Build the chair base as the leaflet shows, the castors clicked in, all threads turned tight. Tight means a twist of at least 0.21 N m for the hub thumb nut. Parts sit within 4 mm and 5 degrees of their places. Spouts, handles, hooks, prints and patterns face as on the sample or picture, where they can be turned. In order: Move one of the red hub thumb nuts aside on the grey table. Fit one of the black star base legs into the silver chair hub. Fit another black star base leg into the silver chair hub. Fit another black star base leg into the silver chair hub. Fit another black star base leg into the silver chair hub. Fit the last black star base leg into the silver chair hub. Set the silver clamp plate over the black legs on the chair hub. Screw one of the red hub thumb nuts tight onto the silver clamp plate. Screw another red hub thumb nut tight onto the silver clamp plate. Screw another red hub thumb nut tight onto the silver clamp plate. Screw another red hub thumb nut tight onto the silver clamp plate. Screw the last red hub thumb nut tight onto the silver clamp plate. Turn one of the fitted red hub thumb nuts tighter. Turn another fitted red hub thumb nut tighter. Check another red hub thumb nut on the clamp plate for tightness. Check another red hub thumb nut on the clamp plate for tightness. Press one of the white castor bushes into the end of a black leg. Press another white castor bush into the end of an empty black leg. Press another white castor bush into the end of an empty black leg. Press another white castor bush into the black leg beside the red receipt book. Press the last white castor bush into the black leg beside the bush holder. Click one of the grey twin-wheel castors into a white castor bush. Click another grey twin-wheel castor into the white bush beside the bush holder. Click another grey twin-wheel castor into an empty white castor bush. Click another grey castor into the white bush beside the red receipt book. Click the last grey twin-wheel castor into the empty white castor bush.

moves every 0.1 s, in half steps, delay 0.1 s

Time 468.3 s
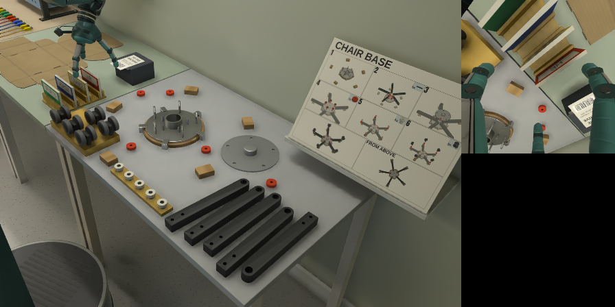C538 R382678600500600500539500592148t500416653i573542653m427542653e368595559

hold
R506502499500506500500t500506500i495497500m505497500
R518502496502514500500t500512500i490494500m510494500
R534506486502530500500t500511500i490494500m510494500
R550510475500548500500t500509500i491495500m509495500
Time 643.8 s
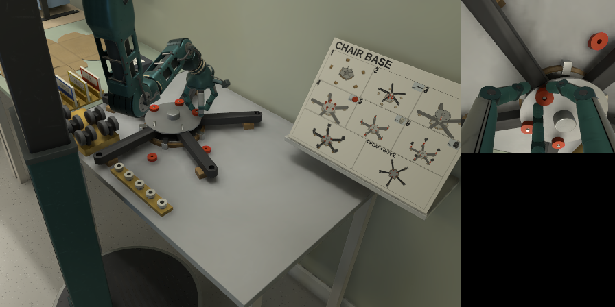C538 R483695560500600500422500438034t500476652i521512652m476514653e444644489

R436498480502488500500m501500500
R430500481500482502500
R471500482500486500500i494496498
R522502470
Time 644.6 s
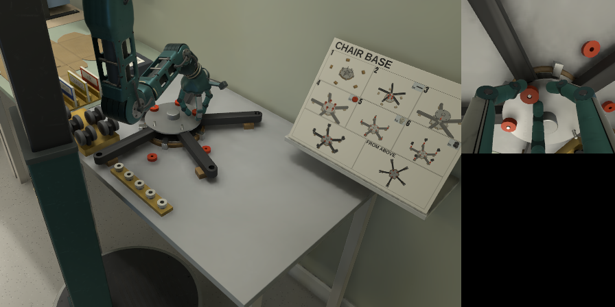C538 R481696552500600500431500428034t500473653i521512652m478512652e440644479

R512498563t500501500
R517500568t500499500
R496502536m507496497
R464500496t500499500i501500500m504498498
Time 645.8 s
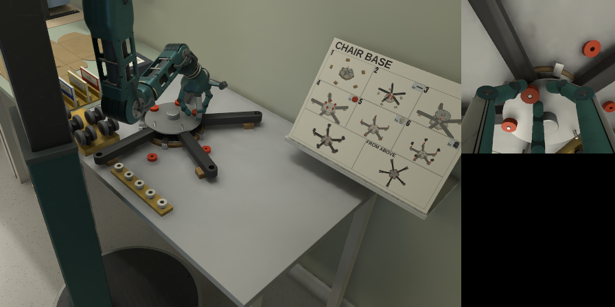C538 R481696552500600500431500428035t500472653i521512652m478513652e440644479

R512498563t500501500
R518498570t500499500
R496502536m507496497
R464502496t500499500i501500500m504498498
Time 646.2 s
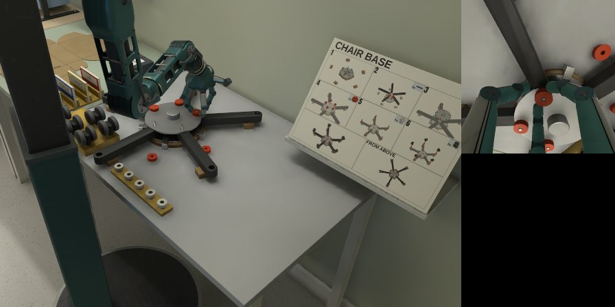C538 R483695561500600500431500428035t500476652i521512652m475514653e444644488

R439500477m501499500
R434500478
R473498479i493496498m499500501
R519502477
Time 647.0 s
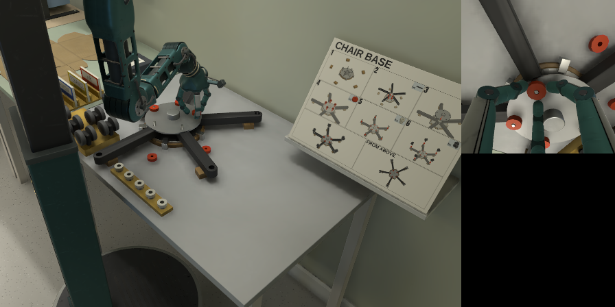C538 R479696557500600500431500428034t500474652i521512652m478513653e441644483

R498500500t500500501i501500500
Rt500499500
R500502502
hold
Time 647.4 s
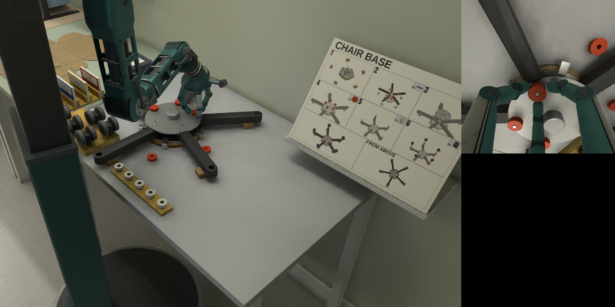C538 R479696557500600500431500428034t500475652i522512652m478513653e442644483

R513498511
R530498532
R520500532
R483500508
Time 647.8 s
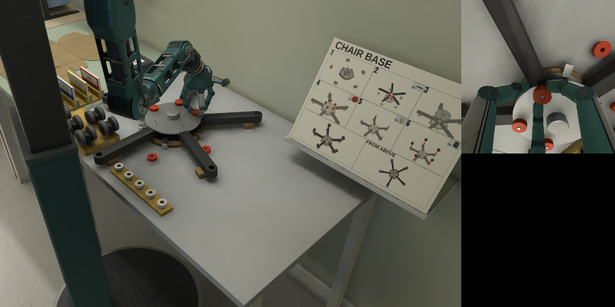C538 R482696560500600500430500428036t500474652i522513652m476514653e443644487

R452500486
R434500482
R455500481
R500500473i493496498
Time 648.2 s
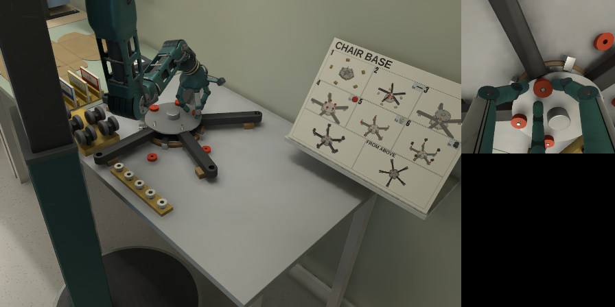C538 R476696559500600500431500428039t500474652i527516654m478513653e442644484

R537502463i498499500
R548504450t500502500
R537504465t500506499
R521500510t500506499
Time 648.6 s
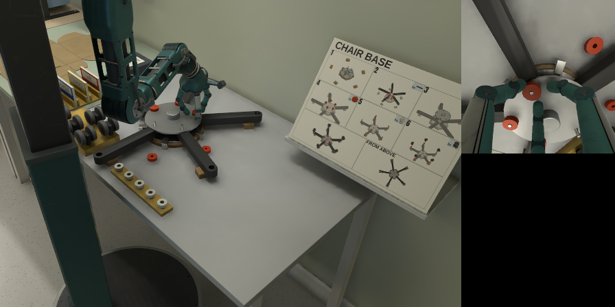C538 R479696553500600500431500428037t500470653i522513652m478513653e440644480

R515498550t500502500
R517498568
R508500554t500499500m506496498
R478502513m507496498
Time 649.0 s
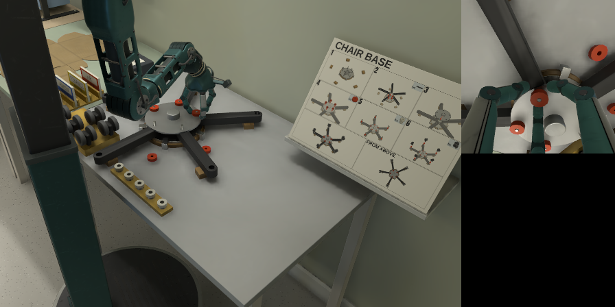C538 R483696559500600500431500428038t500475653i522513653m473516654e443644487

R451500484m502499499
R432500478
R450498480i494497498
R501500475i494497498
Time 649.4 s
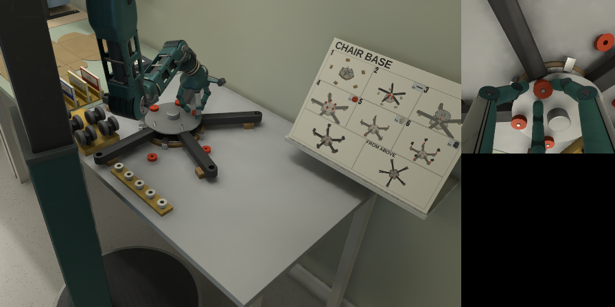C538 R476696559500600500431500428038t500474653i527515654m478512652e442644484

R537502465i498499499
R550504450
R539504465t500506498i501500500
R523500509t500507498
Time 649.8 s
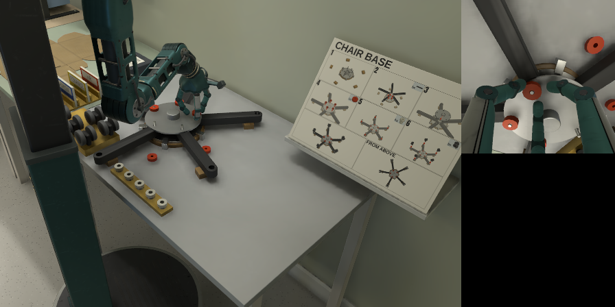C538 R479696553500600500431500428037t500470654i521512652m478513652e440644480

R513498550t500502499
R517498568
R508500554t500499500
R480502513m507496498
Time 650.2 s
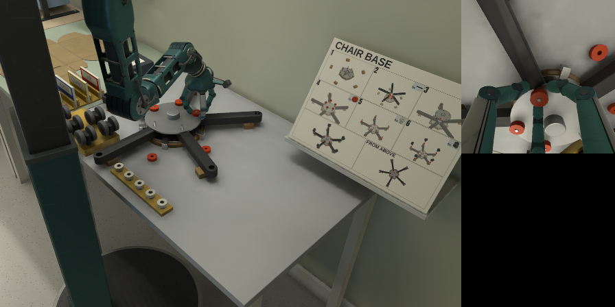C538 R483696559500600500431500428038t500475652i522513652m473516654e443644487

R451500484t500499501m502499500
R434498478
R450498480i494497498
R501500475i494496499
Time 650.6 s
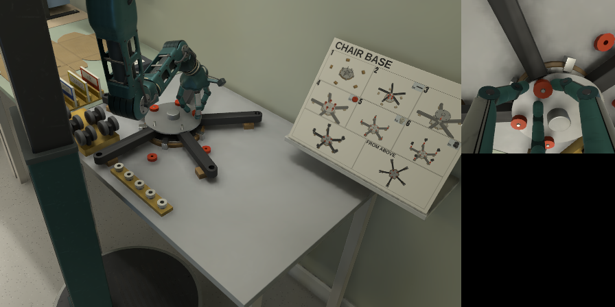C538 R476696559500600500431500428038t500474653i527515653m478513652e442644484

R537502465i498499500
R550504450
R539504465t500506498
R523498509t500507498
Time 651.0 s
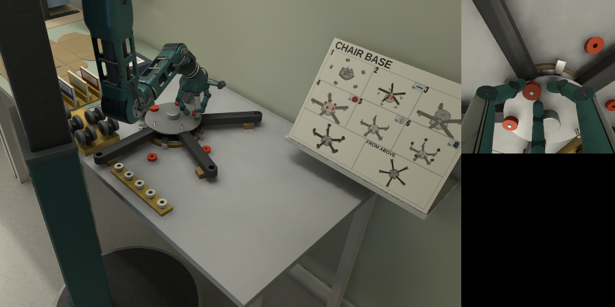C538 R479696553500600500431500428037t500470654i522512652m478513653e440644479

R501498539t500502499i501500500
R486498538
R485500524t500499500
hold
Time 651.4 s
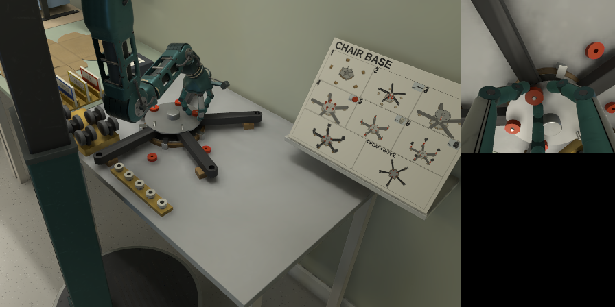C538 R480696556500600500431500428035t500475652i522513652m476514653e442644484

hold
hold
hold
hold
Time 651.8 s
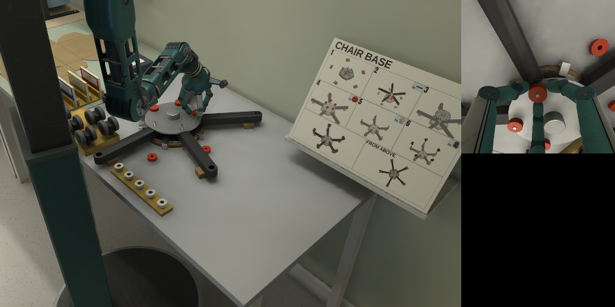C538 R480696557500600500431500428035t500475652i522513652m478513653e442644484

hold
R500500502
hold
R500500500
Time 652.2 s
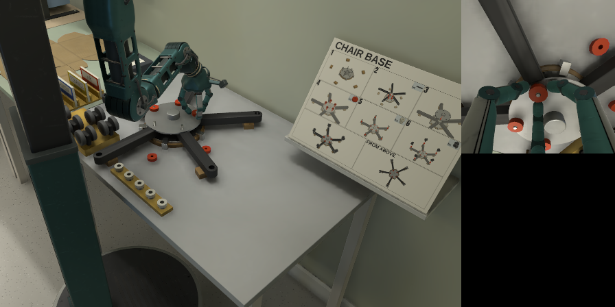C538 R479696557500600500431500428035t500475652i522513652m478513653e442644484

hold
hold
Rt500504501i496497500m505497500
hold
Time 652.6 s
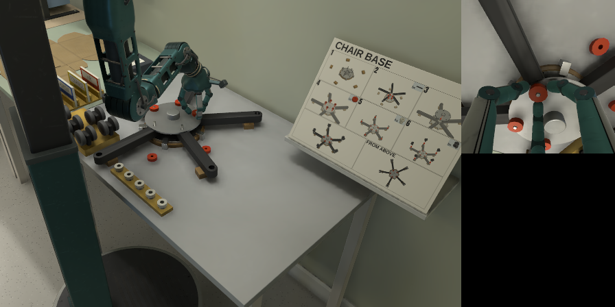C538 R479696557500600500431500428035t500475652i522513652m478513653e442644484

Rt500505500i496497500m505497500
Rt500502499i499499499m502499499
R500502500t500513494i484491492m516491491
Rt500525487i471483480m530483479
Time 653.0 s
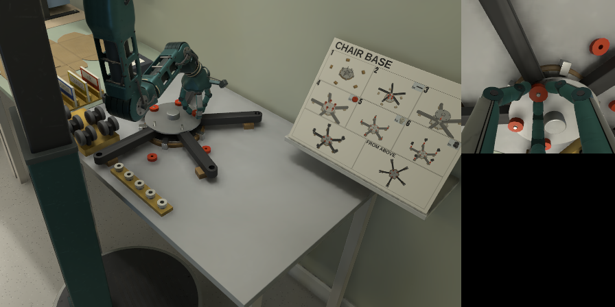C538 R479696557500600500431500428028t500478653i520511653m481511653e442644484

Rt500532480i462478469m538478468
Ri463479471
Rt500530481m538478469
Rt500529482
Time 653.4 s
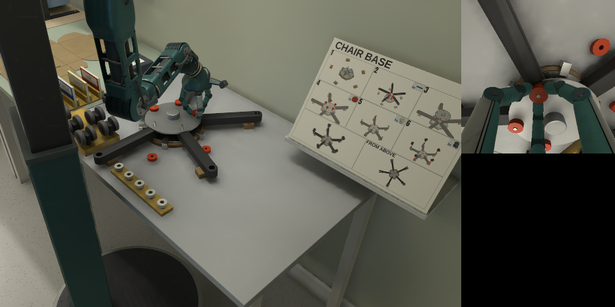C538 R480697557500600500430500428023t500481651i517510651m482510652e442644484

R498498500500514500500
R498498500500538500500
R498498500500558500500
R498498500500570500500
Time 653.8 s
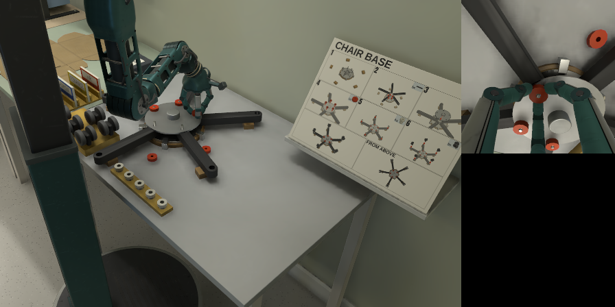C538 R480697557500600500419500442023t500481651i517510651m482510652e442644485

R498498500500578500500
R498498500500584500500
R498498502500586500500
R498498502500586500500
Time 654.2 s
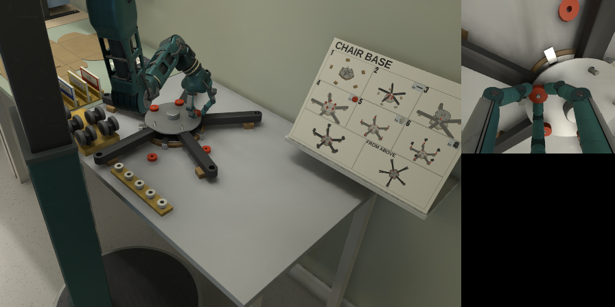C538 R480697557500600500400500494023t500481651i517510651m482511652e444643491

R499498504500582498500i465481472
R499498504500574498500
R499498504500564500500
R501498504500556500500i465481472
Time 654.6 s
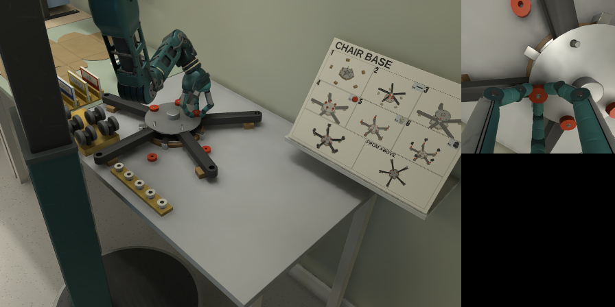C538 R479697557500600500412500547023t500481651i517510651m482511652e446642500

R501498504500542500500i465481472
R501498504500522500500i464481472
Ri464481472
Ri464482472
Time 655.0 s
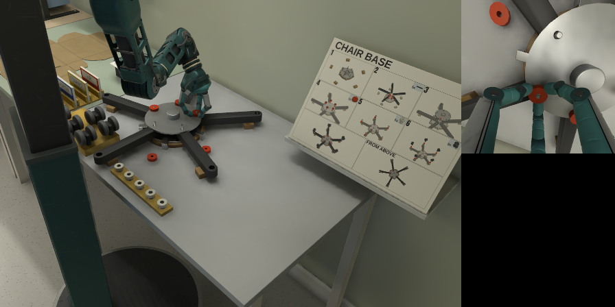C538 R479697557500600500424500565023t500481651i517510651m482511652e447640505

R501498504500504500500i464482472
Ri464482472
Ri464482472
Rt500515493i480490489m522487488
Rt500501500i499500500m501500500
Rt500499500i501500500m499500500
Rt500499500i501501500m499500500
Rt500499499i501500499m499500499
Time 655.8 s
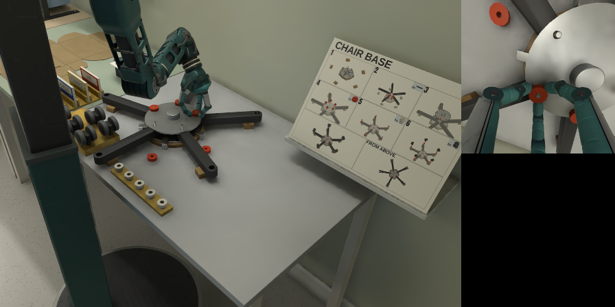C538 R479696557500600500425500566028t500479652i519511652m480512653e447640505

Rt500498499i501500499m498501499
Rt500494500i504502500m496502500
Rt500493500i505503500
Rt500496501
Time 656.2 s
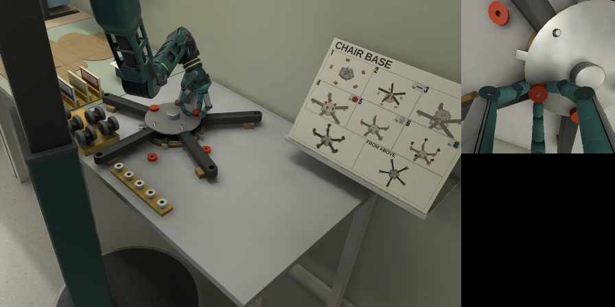C538 R479696557500600500425500566035t500474652i522513652m477513652e448640505

Ri502501500
hold
hold
R500498500500498500500
R500496500500494500500
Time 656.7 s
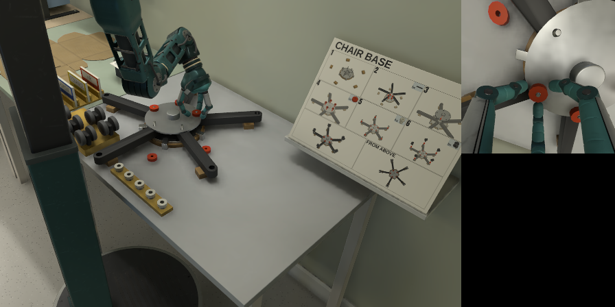C538 R479696557500600500425500566040t500472652i525514652m476514653e448640505

R500494500500488500500
R500490500500480500500
R500488500500476500500
R500486498500474500500
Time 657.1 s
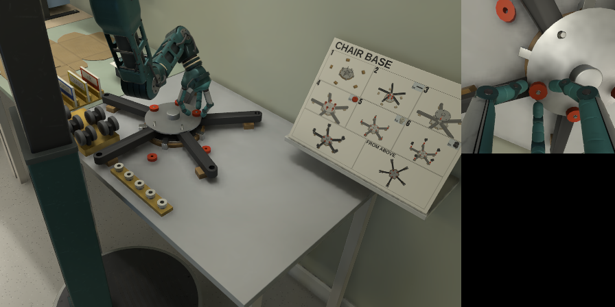C538 R479695557500600500418500558040t500472652i525514652m476514653e447640504

R500488498500478500500
R500492500500484500500
hold
hold
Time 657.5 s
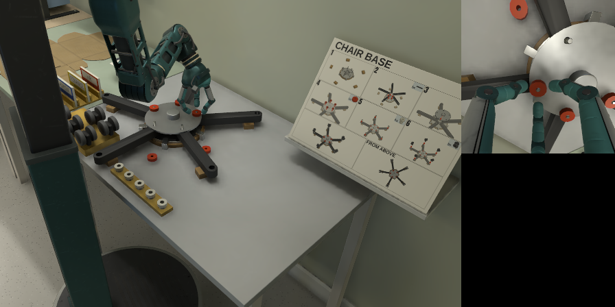C538 R479692557500600500411500545040t500472652i525514652m476514653e446641502

R500500500500500500500
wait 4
R500500498
hold
hold
hold
R500494498
R500480500e500482498
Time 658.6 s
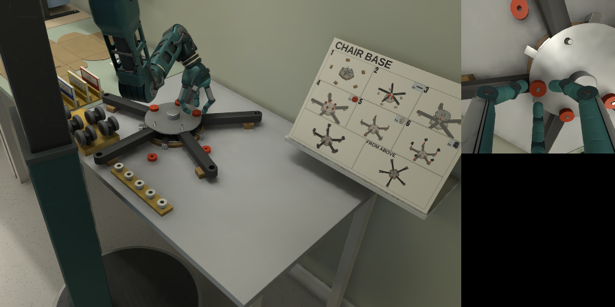C538 R479692557500600500411500545040t500472652i525514652m476514653e446641502

R500466500e500464500
R502456500e500456500
R500458498e500458500
R500468500e500462500
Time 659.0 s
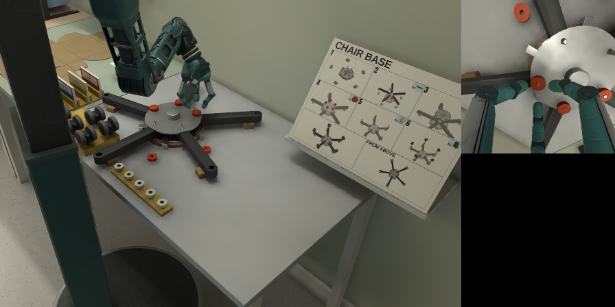C538 R479686557500600500411500545040t500472652i525514652m476514653e446635501

R500484500
hold
R500500500
hold
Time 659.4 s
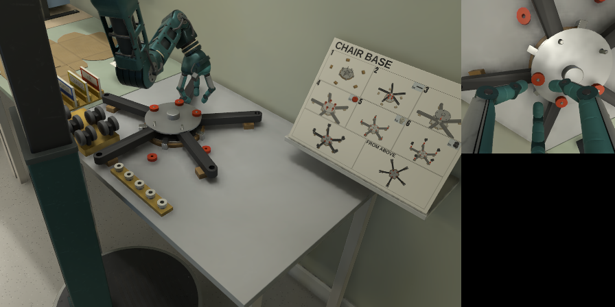C538 R479682557500600500411500545040t500472652i525514652m476514653e446630501

hold
R504502491500492500500
R508506482500484500500
R512512471500476500500
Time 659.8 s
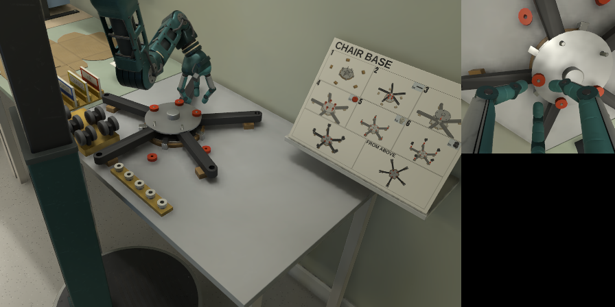C538 R480682556500600500409500542040t500472652i525514652m476514653e446631501

R516514462500470500500
R520518452500464500500
R522520450500462500500
R523520448502460500500
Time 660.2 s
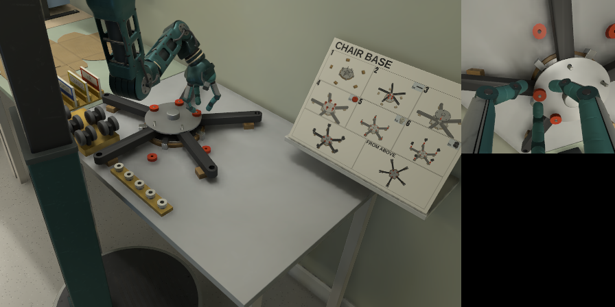C538 R484685547500600500402500520040t500472652i525514652m476514653e444633491

R523520448502460498500
R523520446500462498500
R523520446500462500500
R523522446500462500500
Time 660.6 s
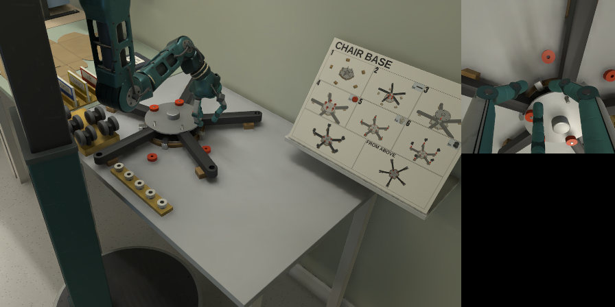C538 R488690536500600500400500491040t500472652i525514652m476514653e439633478

R523522446500462500500
R523520448500464500500
R522518452500468498500
R516514464500476498500
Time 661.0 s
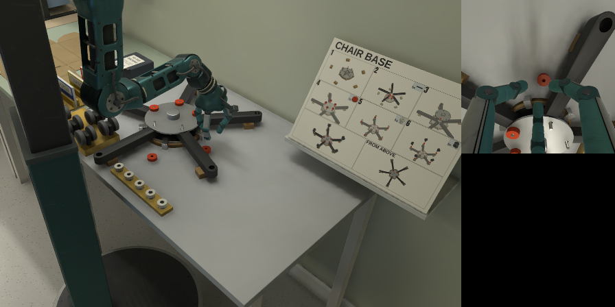C538 R493694525499600500407499464040t500472652i525514652m476514653e432633471

R509510475500484498500
R506504488
R501502496500496500500
hold
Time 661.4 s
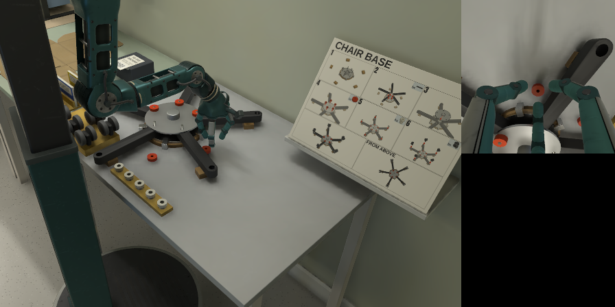C538 R495696520500600500411500455040t500472652i525514652m476514653e428632471

R500500500500500500500
R500500500
R500510500
R500522500
R500538500
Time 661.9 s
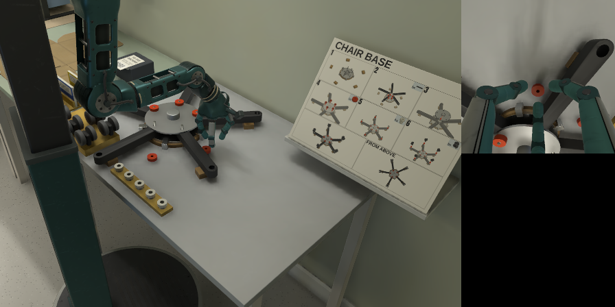C538 R495697520500600500411500455040t500472652i525514652m476514653e428632471

R500548500
R500542500
R500528500
R500514500
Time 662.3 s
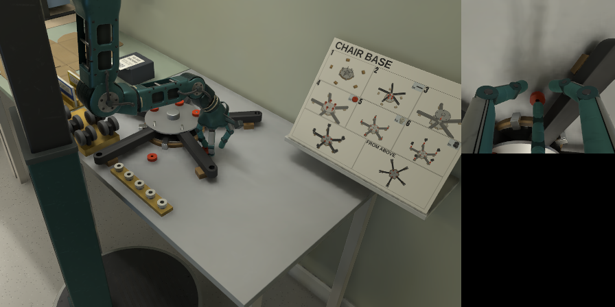C538 R495705520500600500411500455040t500472652i525514652m476514653e430632472

hold
Rm498501501
hold
Rm497502502
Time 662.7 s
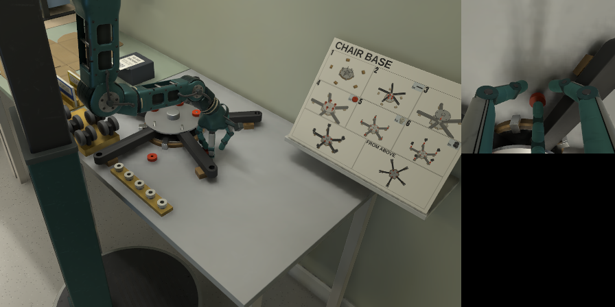C538 R495707520500600501411500455038t500472652i525514652m478513651e430632472

Rm496502502
hold
Rm495503503
hold
R504506499
R513506501m494503503
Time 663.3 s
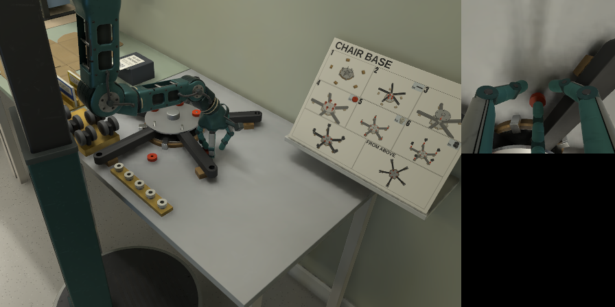C538 R495707520500600501411500455039t500472652i525514652m477513652e430632472

R523506501
R529506502
R527508502
R523508501
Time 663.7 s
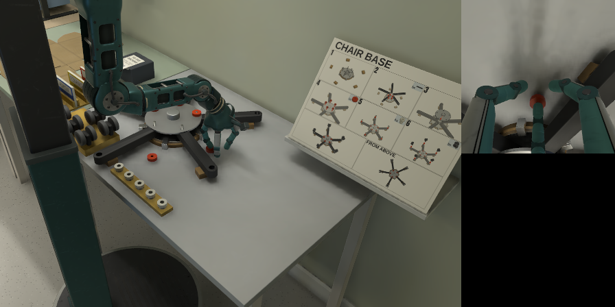C538 R500706521500600501411500455041t500472652i525514652m474515653e432633474

R514500499
R504492499
R487488505m499501501
R469488515m502499499
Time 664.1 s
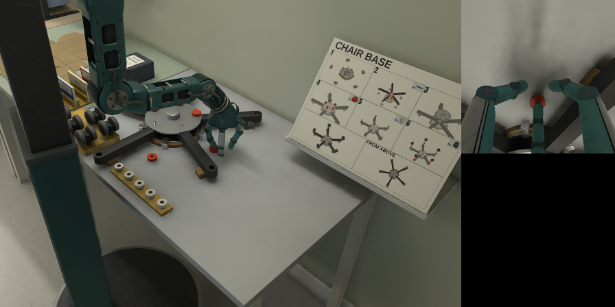C538 R502705521500600500411500455043t500472652i525514652m472516654e434633476

R463494517m503498498
R472498514
R485500507m502499499
hold
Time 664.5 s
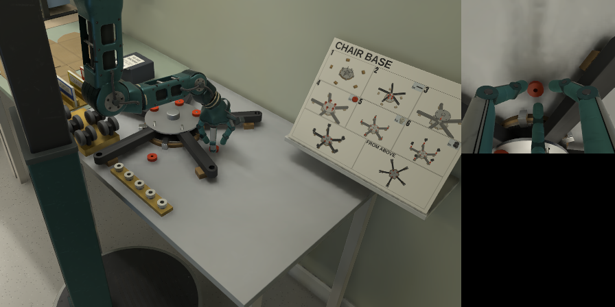C538 R496704524500600500411500455041t500472652i525514652m474515653e432633473

hold
R501510506
R500520510
R499526506
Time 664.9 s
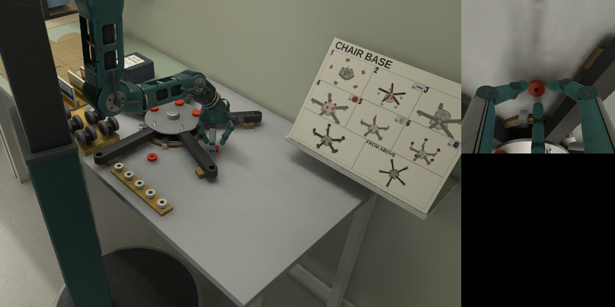C538 R496706525500600500411500455040t500472652i525514652m475514652e433633473

R500524502
R502516500
hold
hold
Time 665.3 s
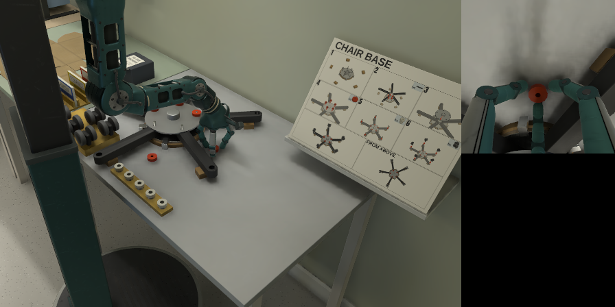C538 R496710526500600500411500455040t500472652i525514652m475514652e434633474

hold
Rt500505500i496498500m505497500
Rt500511500i491495500m510494500
Rt500511500i491495500m510494500
Rt500505500i495497500m505497500
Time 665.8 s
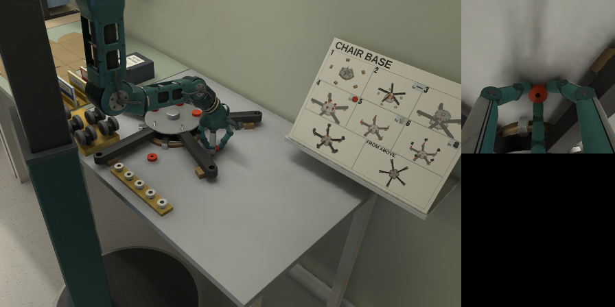C538 R496710526500600500411500455028t500479653i520512652m480511653e434633474

Rt500503498i496498498m505497497
Rt500510495i489493494m513493493
Rt500516492i482489489m520489488
Rt500516492i481489489m521488488
